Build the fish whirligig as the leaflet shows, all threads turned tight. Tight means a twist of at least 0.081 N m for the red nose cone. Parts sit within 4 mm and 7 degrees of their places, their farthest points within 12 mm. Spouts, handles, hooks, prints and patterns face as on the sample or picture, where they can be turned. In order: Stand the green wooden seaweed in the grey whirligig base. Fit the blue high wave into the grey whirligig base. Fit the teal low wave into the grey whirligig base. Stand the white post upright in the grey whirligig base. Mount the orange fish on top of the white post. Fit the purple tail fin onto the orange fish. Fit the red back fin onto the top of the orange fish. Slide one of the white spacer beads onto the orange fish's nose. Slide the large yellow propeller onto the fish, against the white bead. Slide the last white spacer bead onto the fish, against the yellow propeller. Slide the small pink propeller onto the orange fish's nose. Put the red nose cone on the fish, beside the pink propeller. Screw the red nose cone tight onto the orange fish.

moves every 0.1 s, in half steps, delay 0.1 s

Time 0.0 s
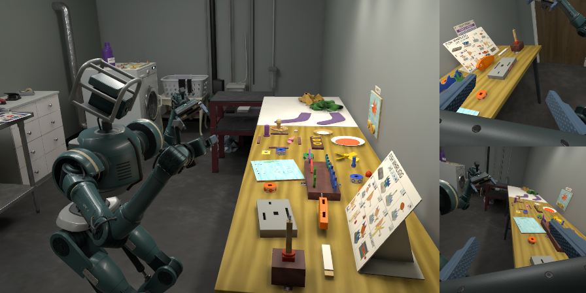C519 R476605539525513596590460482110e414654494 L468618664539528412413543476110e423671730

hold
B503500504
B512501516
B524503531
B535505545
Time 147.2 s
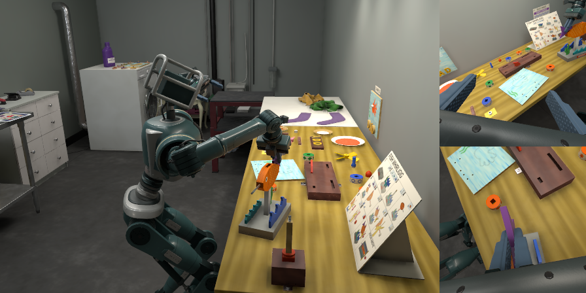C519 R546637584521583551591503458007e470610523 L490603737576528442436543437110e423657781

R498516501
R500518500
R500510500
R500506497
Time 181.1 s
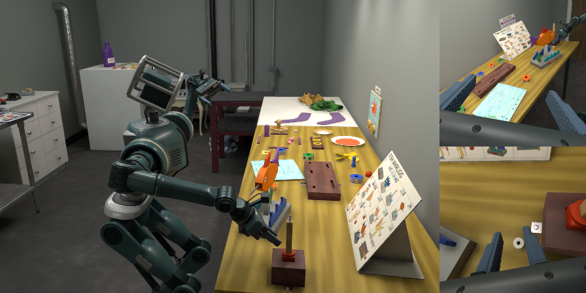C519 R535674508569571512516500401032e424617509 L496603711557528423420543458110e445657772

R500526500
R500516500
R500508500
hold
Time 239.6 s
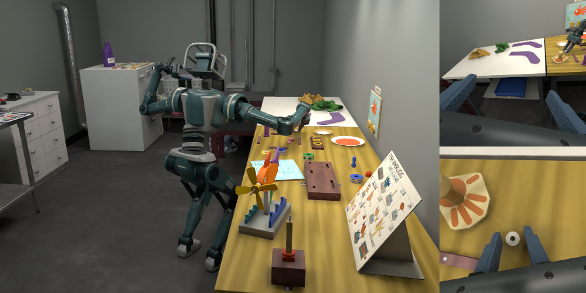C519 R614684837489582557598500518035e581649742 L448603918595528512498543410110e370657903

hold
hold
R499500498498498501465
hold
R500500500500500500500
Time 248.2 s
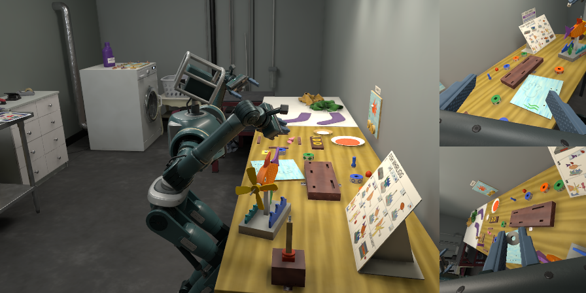C519 R549601565566542563524567430019e457629537 L535603741558528424421543456110e483657802

B497466464
B497468466
B498469468
B498471471
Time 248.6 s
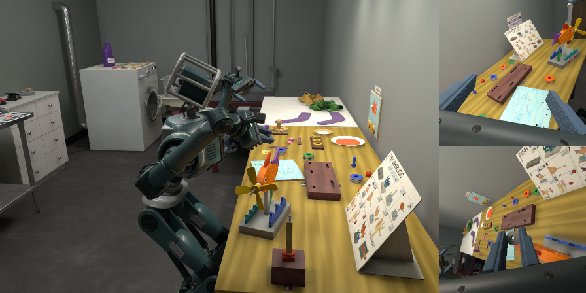C519 R532601540573542555516567428019e438629523 L539603717549528418417543465110e494657784

B498474473
B498477476
B499480479
B499482482
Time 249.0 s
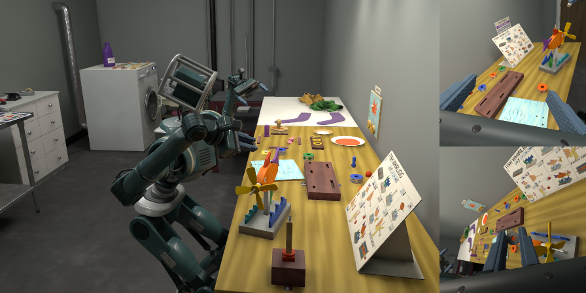C519 R518601523577542548510567426019e423629514 L539603699542528414414543473110e500657769

B499485485
B499489488
B500493492
B500497496
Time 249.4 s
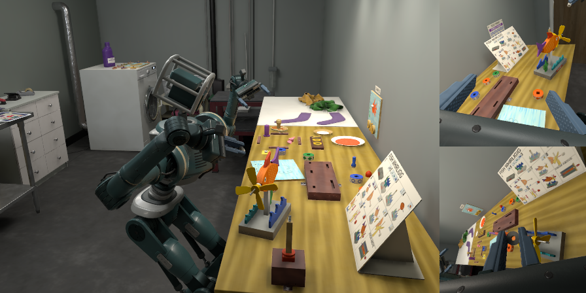C519 R509601514579542545507567426019e414629509 L539603689538528412413543477110e503657760

hold
hold
hold
hold
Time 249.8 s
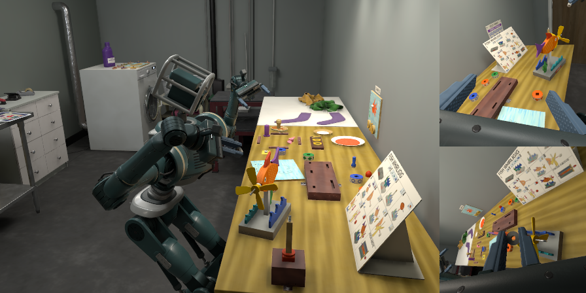C519 R508601513579542544506567426019e413629509 L539603688537528412413543477110e504657759

hold
R498506501504500499500
R497514503510502500500
R495526504517502499500
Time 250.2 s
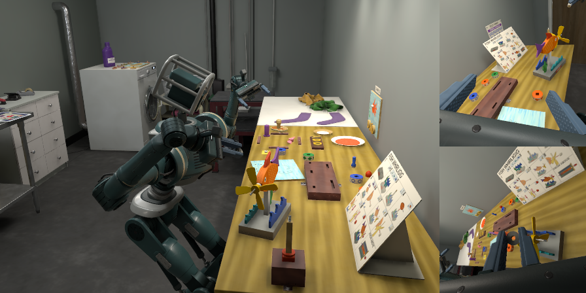C519 R508602513580540545506569427019e413630509 L539603688537528412413543477110e504657759

R494536505523502499500
R494548505530504499500
R492554506533504499500
R491554508534504498500
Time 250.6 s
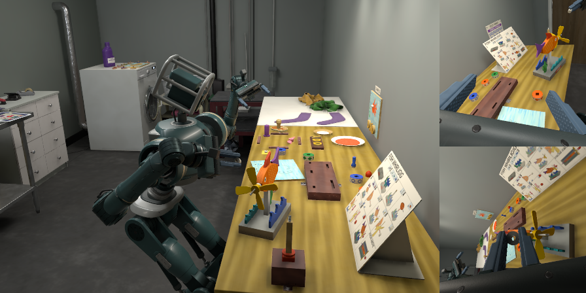C519 R507611514581530549505581442019e411642509 L539603688537528412413543477110e504657759

R489554506534506498500
R491556505536506499500
R491556505536504499500
R491556505536504499500
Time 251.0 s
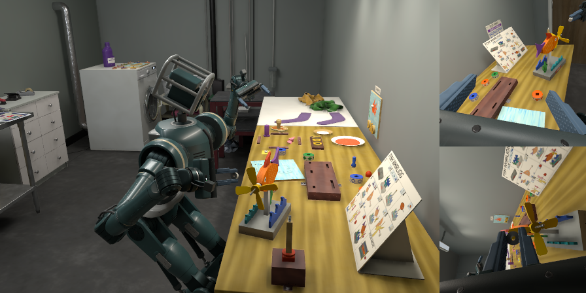C519 R505623516584515552504594466019e409661514 L539603688537528412413543477110e504657759

R491554505536504499500e480564542
R491554505534504498500e479558546
R492552506534506498500
R499546508530504499500
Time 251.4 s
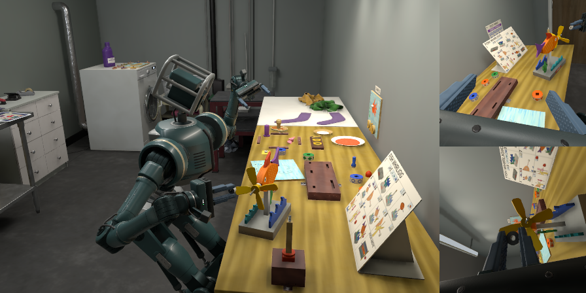C519 R502635517586500551505600492019e405675524 L539603688537528412413543477110e504657759

R509536511523502499500
R516524513516502500500
R517514514510502500500
R516508510
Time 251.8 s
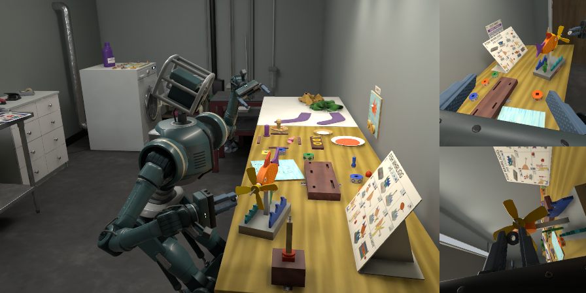C519 R505642519587491548505599508019e403683531 L539603688537528412413543477110e504657759

R512502505
R505500503
hold
hold
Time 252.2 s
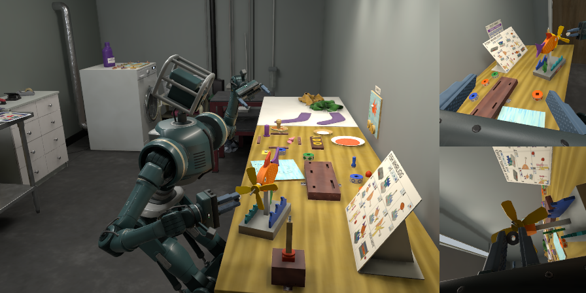C519 R507643521587491548506599509019e404683531 L539603688537528412413543477110e504657759

R502500499
hold
R506500498
R512498498
R520498496
